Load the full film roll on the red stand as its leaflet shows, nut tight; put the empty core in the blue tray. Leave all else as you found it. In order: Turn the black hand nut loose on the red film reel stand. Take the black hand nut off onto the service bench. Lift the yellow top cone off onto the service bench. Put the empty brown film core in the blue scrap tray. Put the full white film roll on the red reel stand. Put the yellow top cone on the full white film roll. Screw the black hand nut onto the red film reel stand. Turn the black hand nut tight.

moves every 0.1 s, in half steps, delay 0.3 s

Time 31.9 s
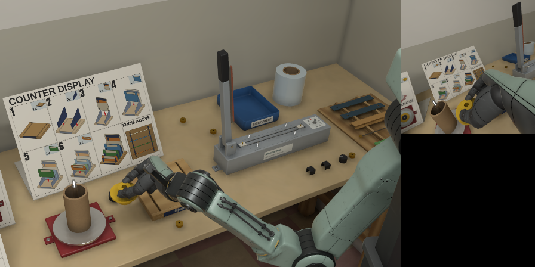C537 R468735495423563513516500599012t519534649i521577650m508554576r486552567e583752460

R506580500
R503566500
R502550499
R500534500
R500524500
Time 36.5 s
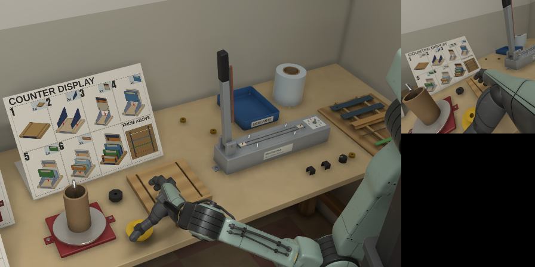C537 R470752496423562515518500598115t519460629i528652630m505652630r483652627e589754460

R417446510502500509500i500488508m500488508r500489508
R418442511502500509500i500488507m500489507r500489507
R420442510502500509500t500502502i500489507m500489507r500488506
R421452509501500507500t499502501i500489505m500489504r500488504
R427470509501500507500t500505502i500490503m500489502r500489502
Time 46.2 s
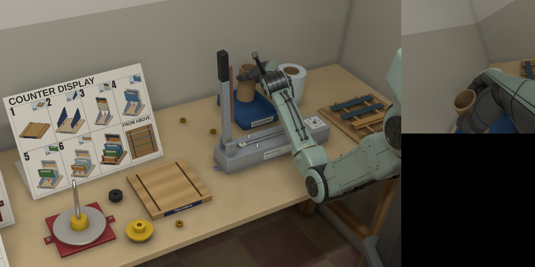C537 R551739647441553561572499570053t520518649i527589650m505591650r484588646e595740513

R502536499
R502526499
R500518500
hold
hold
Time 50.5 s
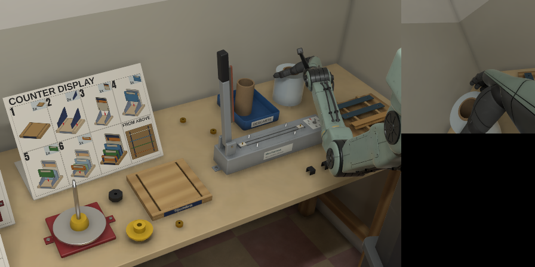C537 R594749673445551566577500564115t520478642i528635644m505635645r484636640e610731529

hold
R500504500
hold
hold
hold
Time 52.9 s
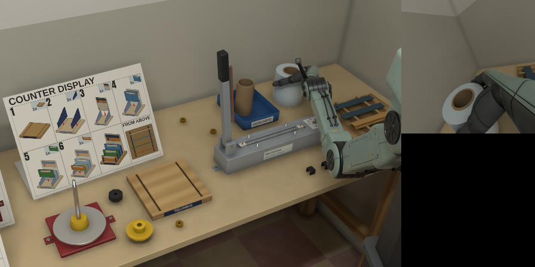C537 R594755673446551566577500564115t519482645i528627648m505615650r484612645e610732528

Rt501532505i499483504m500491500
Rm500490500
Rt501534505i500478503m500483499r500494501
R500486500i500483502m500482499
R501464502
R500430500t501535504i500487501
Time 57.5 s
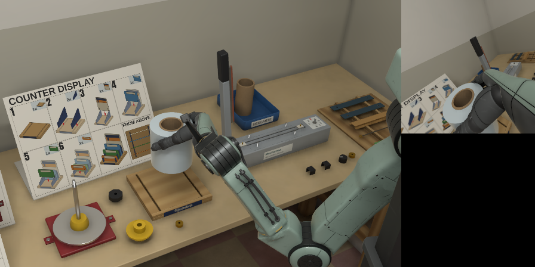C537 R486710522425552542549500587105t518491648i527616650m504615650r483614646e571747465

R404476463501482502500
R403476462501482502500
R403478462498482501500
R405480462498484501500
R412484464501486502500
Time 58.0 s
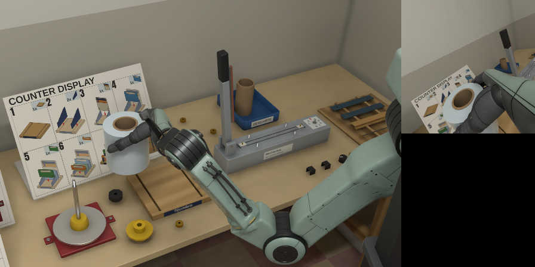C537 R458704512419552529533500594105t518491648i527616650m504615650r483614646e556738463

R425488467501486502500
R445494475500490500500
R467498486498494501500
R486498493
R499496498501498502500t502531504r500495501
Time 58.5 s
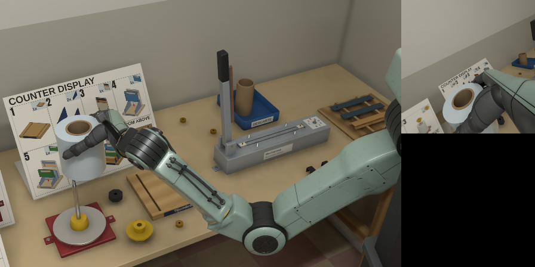C537 R434701502416552518521500598105t519491649i527616650m505615650r483614646e545728461

hold
hold
hold
hold
hold
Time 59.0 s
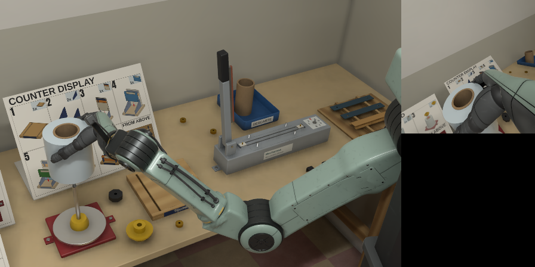C537 R431701501416551516518500598105t519491649i527616650m504615650r483614646e544728461

hold
hold
R504494499
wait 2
R505516496
R506542492
R505568493
R503582497501500502500
R504590499
R504590499
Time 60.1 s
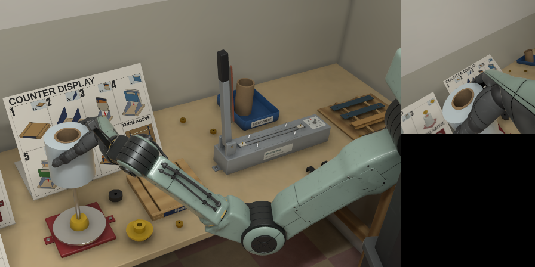C537 R432708500416551516518500598105t519491649i527616650m505615650r483613646e549732461

R503582497
R503576497
R504558499
R503540500
R503526500t501530504r500496500
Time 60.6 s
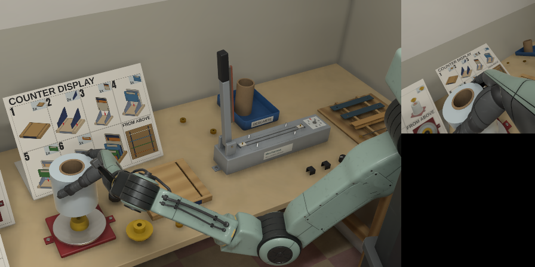C537 R431733500415551516518500598105t519491649i527616650m505615650r483613646e558739460

R504524499
R504520499
R503520500
R502520499
R502520499
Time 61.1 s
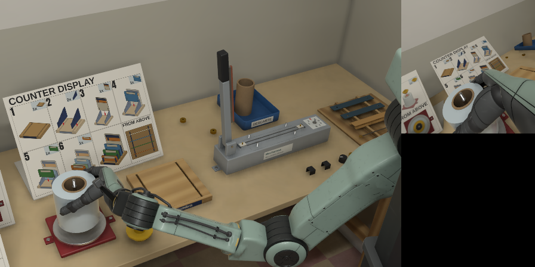C537 R432744500415551516518500598105t519491648i527616650m505615650r483614646e560741460

R503510500
hold
hold
hold
hold
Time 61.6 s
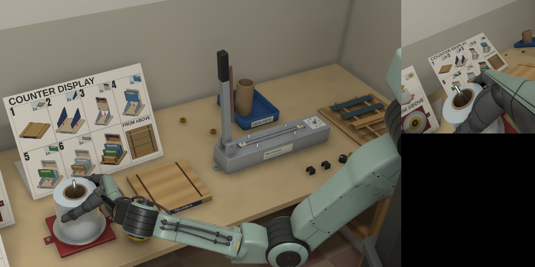C537 R432749500415550516518500598105t519491648i527616650m505615650r483614646e561741461

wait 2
R502500499t500514503i500493501m500490500r500498500
R502498499t499500500i499500500m500499500r499500500
Rt500500499i500501500m500501500r500501500
Rt500500499
Ri501500500m500501500r500501500
R502496499t500499499i500501500r500502500
R502476499t500495497i500501501m500505500r500505500
R500454500t501491496i500513496m500512498r501511499
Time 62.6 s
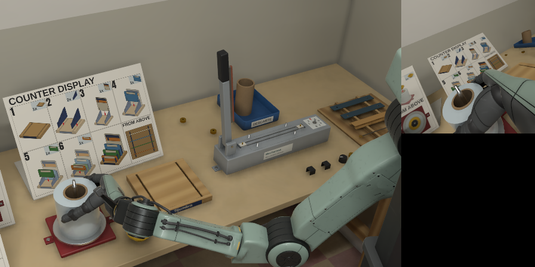C537 R432749500415551516519500598109t519490647i527618650m504617650r483615646e561741461

R500438500t498488494i500517493m501515495r501517496
R500430500t500491496i500513494r501514495
R502426499i500505497
R509434498t501499500i500499500m500502499
R540470495500500497500t501501501
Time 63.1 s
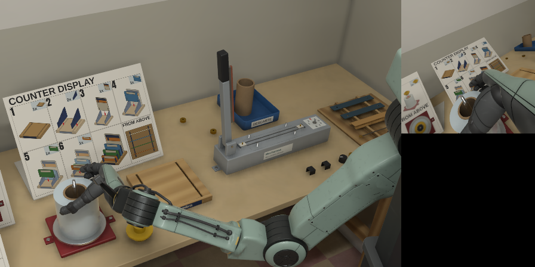C537 R432736500415551516518500598115t518478641i527635644m505632646r484632643e558739460

R573514491498500494500t500502501
R590540489498502494500t500502501
R593548490499502493500t500501501
R592552488499500493500
R590554489498500491500
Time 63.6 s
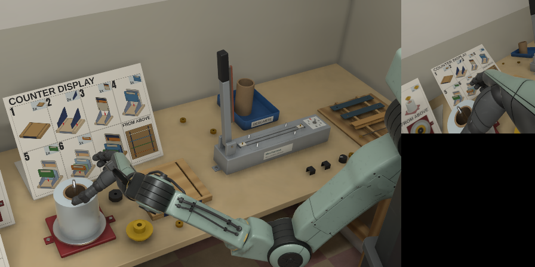C537 R445732498417554516519500598115t519478642i527634644m505634645r484634641e566744460

R592552491498500491500
R590550489498500491500
R585548489499500493500
R573544491499500493500
R550540494
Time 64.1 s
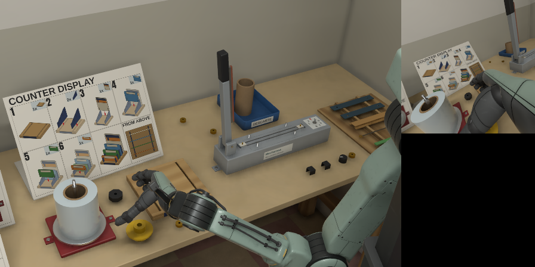C537 R471746495421560515519500598115t519478643i527634644m505634645r484634641e589754459

R527534498499500496500
R511522501
R503508500
hold
hold
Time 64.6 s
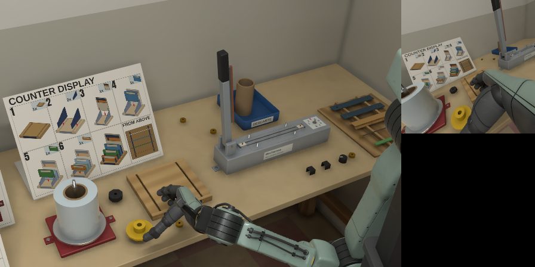C537 R483755494424563514518500598115t519478643i527634644m505634645r484634641e602756460

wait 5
R498500501
R498502501
hold
hold
hold
Ri500499500m500499500
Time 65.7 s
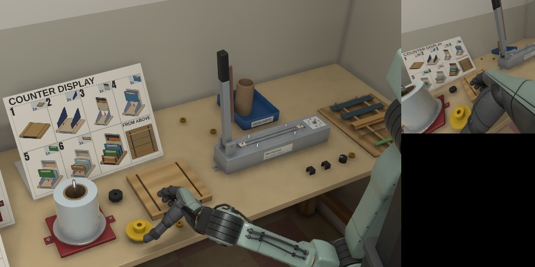C537 R482756494424563514518500598115t519478643i527634644m505634645r484634641e602756460

Rt500502502i498497502m500482503r500490502
Rt500505503i495495503m500448489r500453499
Rt500508504i493493504m502426460r501421469
Rt501508504i495493503m503443449r502429447
Rt500505502m502472460r502463444
Rt500502501m501493483
Rm500498492
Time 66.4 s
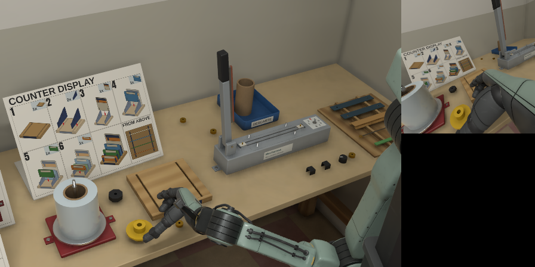C537 R482756494424563514518500598095t519484646i521628647m506567622r485568627e602756460

Rm500499495r500500496
R491500502t500508501i500497501
R475500505t500511501i499494501r500500498
R461506507t500511500i499491501
R457518508t500510500i500490501
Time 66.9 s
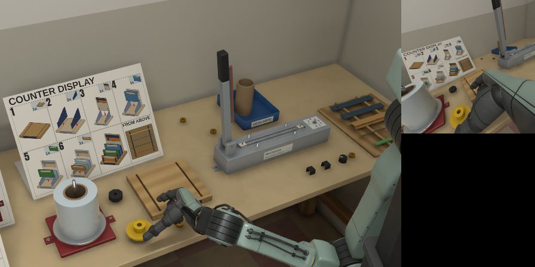C537 R482756494424563514518500598082t519487648i520625649m508553590r486548581e602756460

R467530507501500502500t500510500i500490500
R485536504t500511500i500490500
R498534501t500511500i500489500
R500530500t500511500i500490500
R500520500t500511500i500489500
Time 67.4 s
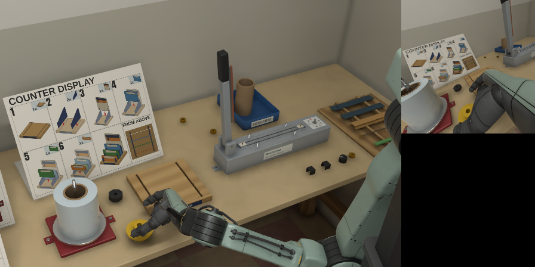C537 R473761495424563515519500598057t520505649i519610650m508552590r486548580e596755460

R500508500t500508500i500489500
Ri500494500m500500499r500500499
Rt500498500i500499500m501500500r501500500
R502500499t500500501i500498500
Rt500504499i500493499
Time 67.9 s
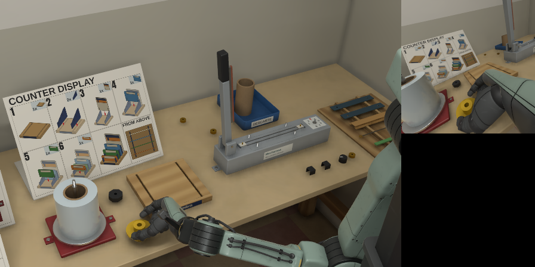C537 R473766496423563515518500598033t519520649i519593650m508552590r486548580e597755460

Rt501516498i502483498m500500497r500500497
Rt500501500i500499500m499500500r499500500
Ri500505501
Ri499509501
Rr500500501
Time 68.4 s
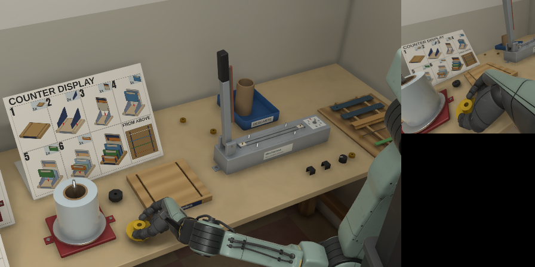C537 R473766495423563515518500598018t520529648i521581649m508552588r487548578e597755460

Rt500505500i500495500
Rt500507500
Rt500507500
Rt500505500i500495500
Rt500505500i500494500
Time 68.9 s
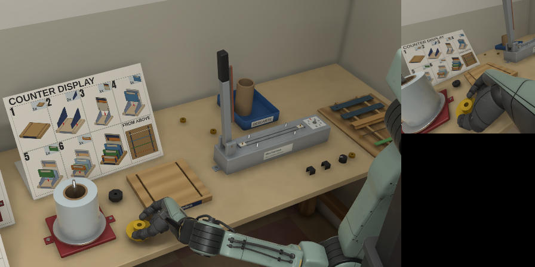C537 R473766495423563515518500598024t519526649i520587650m508552589r486548580e597755460

Rt500505500i500494500
Rt500505500i500494500
Rt500505500i501494500
Rt500503499i500496499
Rt500509497i501490497m500500498r500501498
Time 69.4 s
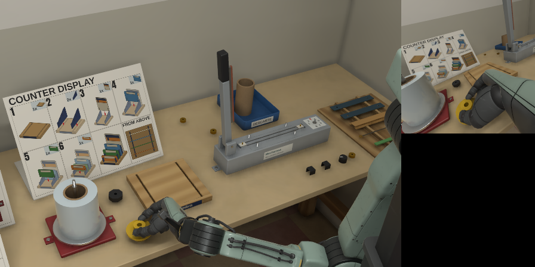C537 R473766495423563515518500598013t520533649i520580651m508552589r486548580e597755460

Rt501515495i502485495m500500496r500500496
Rt502517495i503484495
R500486500t502517495m500500496r500500496
R500464500m500500496r500500497
R500436500r500500497
R498412501m500500496r500501497
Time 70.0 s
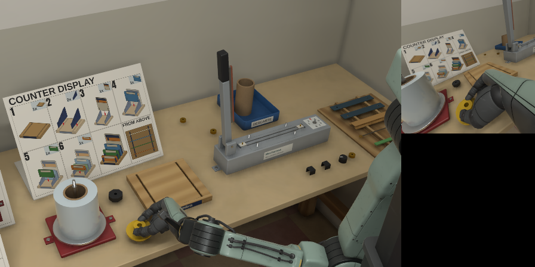C537 R473766495424563515518500598011t519534648i521577650m508552586r486548576e597755460

R488402507
R469404516500502500500t502516496i502484495m500500496r500501497
R451408523
R441414523m500501497r500501497
R438418523500502500500
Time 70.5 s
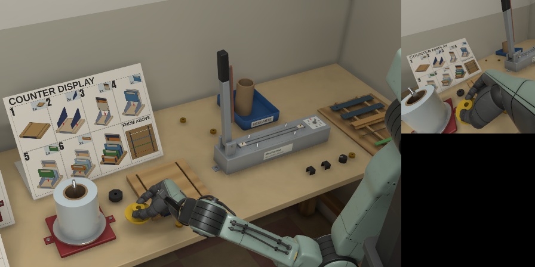C537 R471745496423563515519500598011t519535648i521578650m508552580r486550571e585753460

R437418524
R430424522m500501499r500501499
R420436517
R418454501
R421480483500498500500
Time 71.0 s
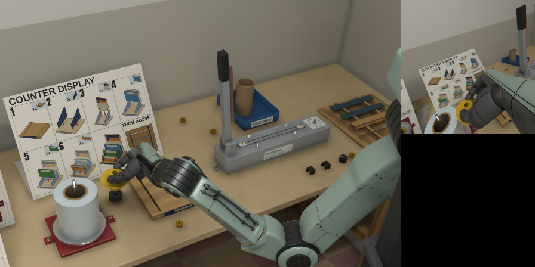C537 R454722503424563516520500598012t519534648i521577650m508553577r486551568e560741462

R436500473
R458514475
R480516485
R493510495
hold
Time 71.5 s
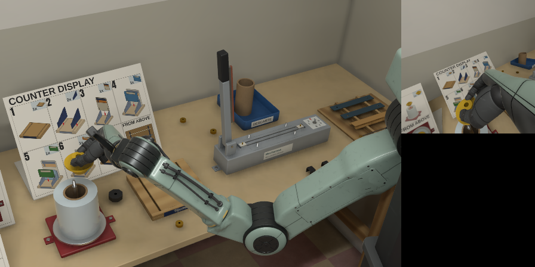C537 R434715501424563515519500598012t520534648i521577650m508554576r486551568e546729461

hold
hold
hold
hold
hold
R500500500498498501500
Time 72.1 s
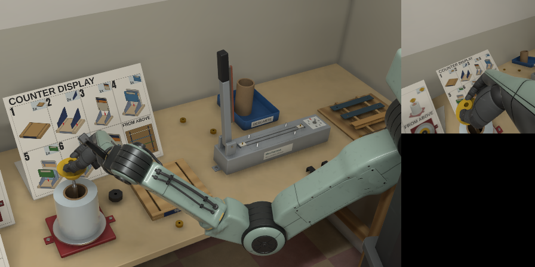C537 R432717500424563515519500598012t520534648i521577650m508554576r486551568e546729461

R500500500497498500500
R500506500t503517496
R500516500499500498500
R503530500
R503538500
R500532500
R500522500
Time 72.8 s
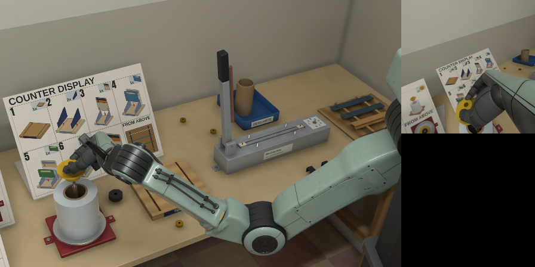C537 R432719500424564513518502598012t520534649i521577650m508554576r486551568e547731461

R500516500
R500512500
hold
hold
hold
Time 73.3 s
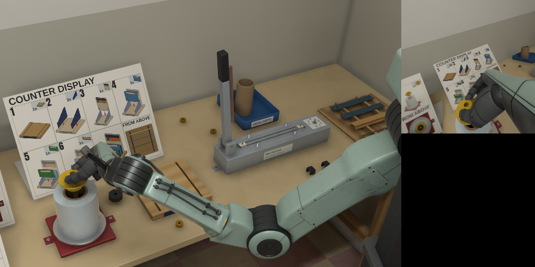C537 R432727500424564513518502598012t520534649i521577650m508554576r486551568e550733461

R502514499
R502530499
R500536500
R500530500
R501524502
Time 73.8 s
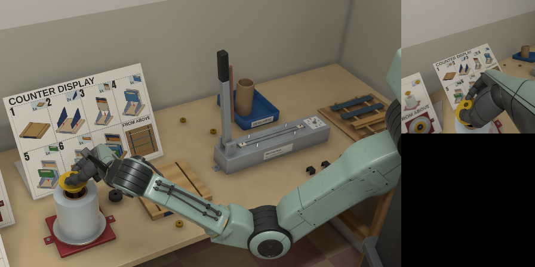C537 R432729499424564513518502598012t520534649i521577650m508554576r486551568e551734461

R500518500
R500510500
hold
hold
hold
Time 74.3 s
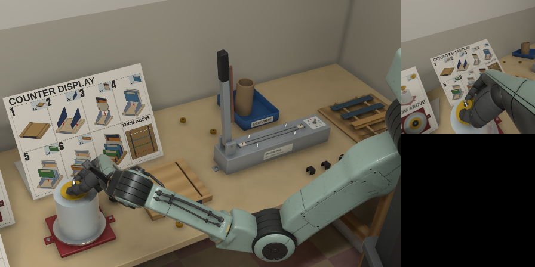C537 R432736500424564513518502598012t520534649i521577650m508554576r486551568e553735461

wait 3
R500500500t501509498i501492498
R500498500t499500500i500499500
Rt500499500i500501500
hold
Rt501500500i500501500
R500498500t501499500
R500484500t500495500i499505500m500500501r500500501
R500470500t500490499i499510499m500499506r500498505
R500458500t499489500i499512500m500498509r500499506
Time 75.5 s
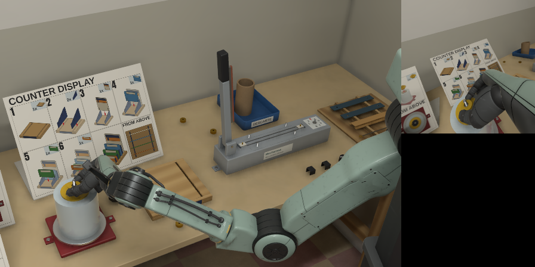C537 R432736500424564513518502598016t520532649i521580650m508554576r486551568e553735461

R500454500i499508500m500498509r500499506
R500462500m500500507r500499506
R500472500t500499500r500499505
R500484500m500500503r500499504
hold
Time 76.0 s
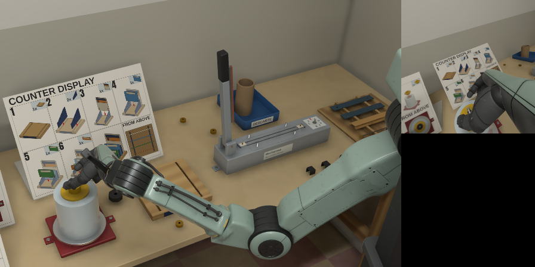C537 R432726499424564513518502598032t520520649i520592650m508552586r486550575e549732461

Rm500500501
Rr500500501
hold
Rt500497501i501505501m500500505
Rt500487502i503514502m499503523
Rt500475500i506525501m498527549
Rt500472498i508523499m500564553
Rt500479497i507518497m501562535
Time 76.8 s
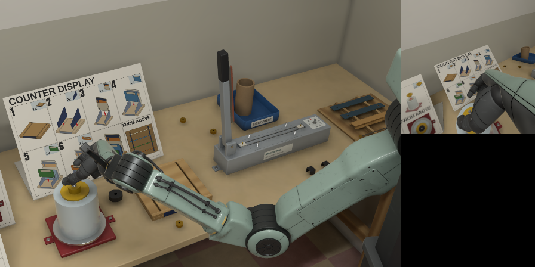C537 R432724499424564513518502598036t520519649i520595651m508552592r486549580e549732461

Ri505510498m502546511
Ri503505499m501520500
hold
R501500502499498498500t500501500i501495501m500497500
R508502509499494496500t500505501i500492501m500491500
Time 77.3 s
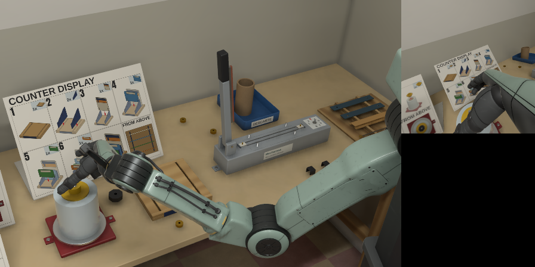C537 R432724500424564513518502598115t520488648i530625649m508620650r486549580e549732461

R517506517499488490500t500508501i500490500m500488500
R528510527499480483500t500510501i500490500m500489500
R537512532499474477500t500510500i500490500m500489500
R541512533501472476500t500511500i500490500m500489500
R541514533501470476500t500511500i500489500m500489500
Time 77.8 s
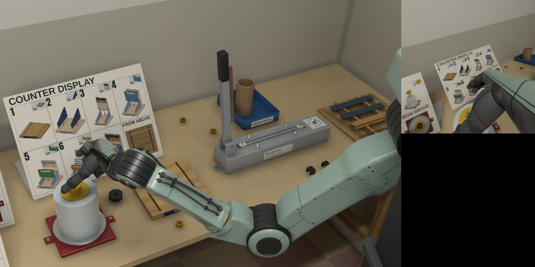C537 R435725502427568507511501599102t520494649i531615650m508614650r486549580e551733464

R533512533502470477500t500511500i500489500m500489500
R525512533503472476500t500511500i500490500m500495500
R514514532506472476500t500510500i500496500m501495500
R504516530505470478500t500503500i500497500
R495516528506470479500t500503500
